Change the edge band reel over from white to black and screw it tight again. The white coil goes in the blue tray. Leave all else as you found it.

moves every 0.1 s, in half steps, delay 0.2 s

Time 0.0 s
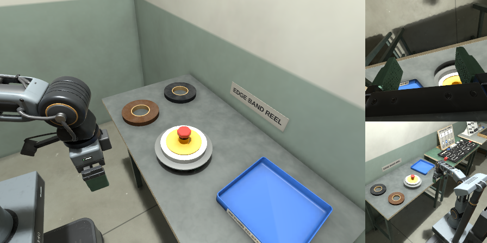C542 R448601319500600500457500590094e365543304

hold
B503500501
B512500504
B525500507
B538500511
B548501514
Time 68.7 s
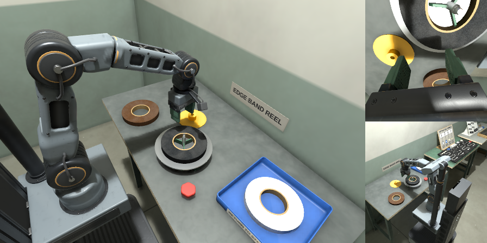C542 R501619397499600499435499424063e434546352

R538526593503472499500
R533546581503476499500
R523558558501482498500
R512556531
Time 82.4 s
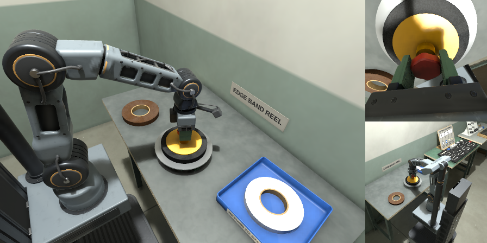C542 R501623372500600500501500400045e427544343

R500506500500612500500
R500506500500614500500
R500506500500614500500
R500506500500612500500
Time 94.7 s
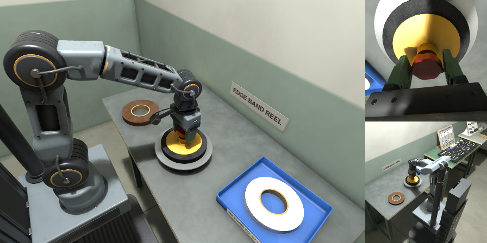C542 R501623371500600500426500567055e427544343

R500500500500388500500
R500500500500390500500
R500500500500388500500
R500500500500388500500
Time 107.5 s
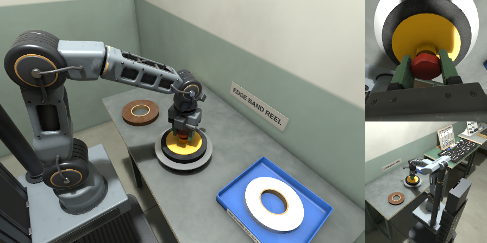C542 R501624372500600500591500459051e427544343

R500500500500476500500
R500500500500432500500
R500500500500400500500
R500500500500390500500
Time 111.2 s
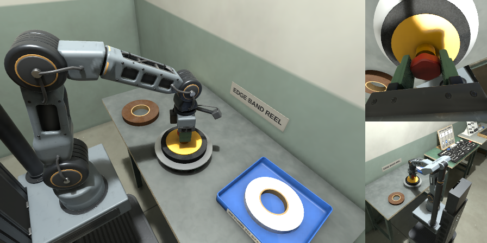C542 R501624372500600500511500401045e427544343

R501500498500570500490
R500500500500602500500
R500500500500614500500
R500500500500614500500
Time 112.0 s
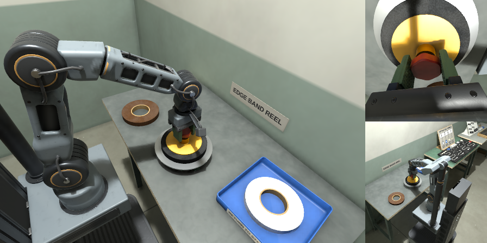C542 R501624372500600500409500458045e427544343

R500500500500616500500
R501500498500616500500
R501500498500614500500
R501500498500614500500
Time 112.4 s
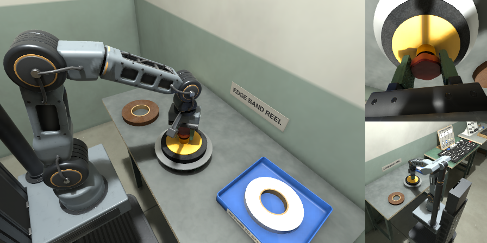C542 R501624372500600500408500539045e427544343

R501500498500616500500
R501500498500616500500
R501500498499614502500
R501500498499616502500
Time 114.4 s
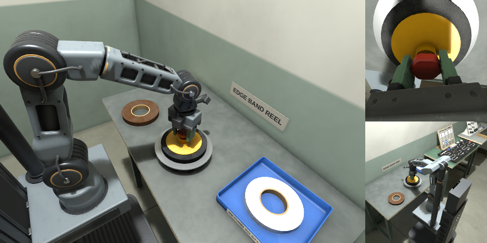C542 R500624372500600500582500442044e427544343

hold
hold
R502500501500506500526
hold
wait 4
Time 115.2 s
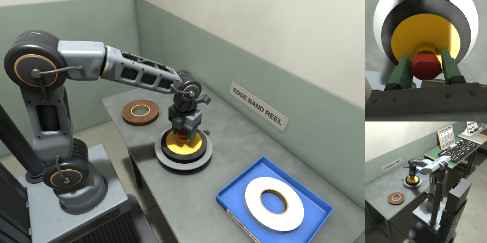C542 R501624372500600500580500441060e427544343

hold
hold
R498488499
R498468499
R500440496
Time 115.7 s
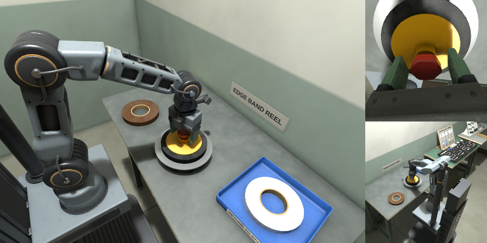C542 R501624372500600500580500440070e427544343

R499416490
R491412469
R480428439
R474450415
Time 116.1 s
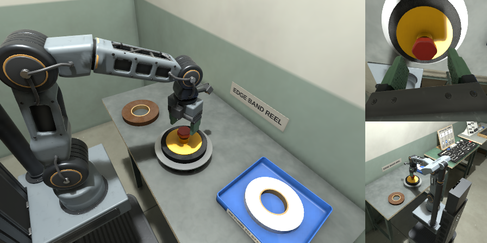C542 R500608369500600500580500440070e422543341

R472472404
R474484412
R478490431
R487496460
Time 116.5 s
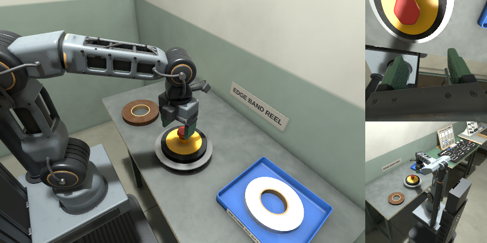C542 R494601351500600500580500440070e411543338

R492500481
hold
hold
hold
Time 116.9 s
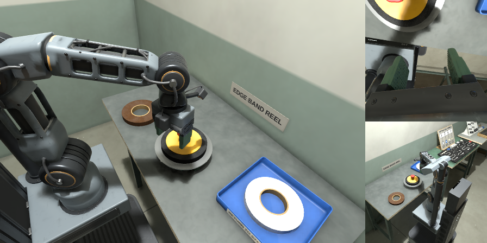C542 R492600345500600500580500440070e408543338

hold
hold
hold
hold
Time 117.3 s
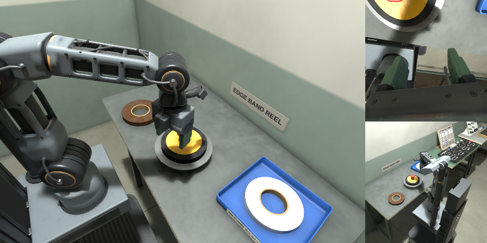C542 R492600345500600500580500440070e409543338

hold
hold
hold
hold
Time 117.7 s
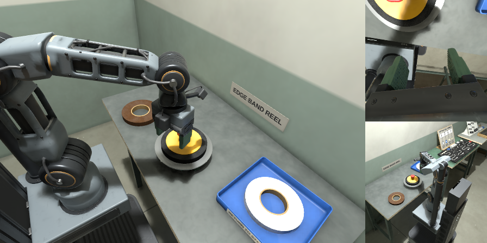C542 R492600345500600500580500440070e409543338

done
